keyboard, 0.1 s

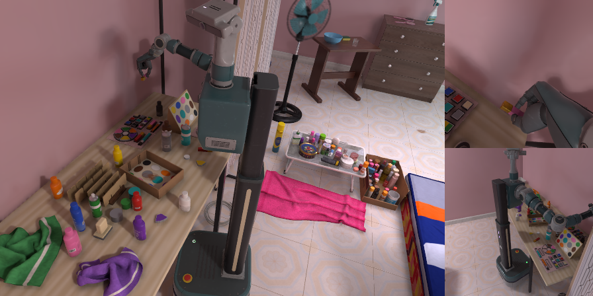R -352 778 1602, 0 100 0, -96 0 27, 4, tips 15 33 124, 16 60 125, 7 44 65, -10 42 58, -22 41 52. Base. Camera 988, 5 61 79, 100 -9 0

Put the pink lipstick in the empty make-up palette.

> a1 f1 w1 x4 B -4 2 -0.2
